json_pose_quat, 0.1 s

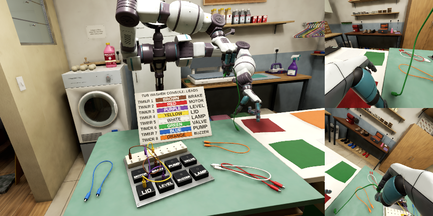R 588 287 378, -1 1 -100, 100 0 -1, 0, tips 20 46 153, 24 73 155, 9 56 79. L 528 460 87, 24 -43 -87, -88 -47 -1, 85, tips 22 14 152, 21 -129 153, 9 -54 93. Base. Camera 1442 -127 536, -93 8 -35, 11 99 -7
{"right": {"position": [0.588, 0.287, 0.378], "rotation": [0.004, -0.708, -0.706, 0.000], "gripper": 0.000, "thumb": [0.020, 0.046, 0.153], "index": [0.024, 0.073, 0.155], "middle": [0.009, 0.056, 0.079]}, "left": {"position": [0.528, 0.460, 0.087], "rotation": [0.125, 0.830, -0.498, 0.220], "gripper": 0.085, "thumb": [0.022, 0.014, 0.152], "index": [0.021, -0.129, 0.153], "middle": [0.009, -0.054, 0.093]}, "base": [0.000, 0.000, 0.000]}

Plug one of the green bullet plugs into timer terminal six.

{"right": {"thumb": [0.023, 0.066, 0.146], "index": [0.028, 0.052, 0.147]}, "left": {"thumb": [0.022, 0.013, 0.152], "middle": [0.009, -0.054, 0.092]}}
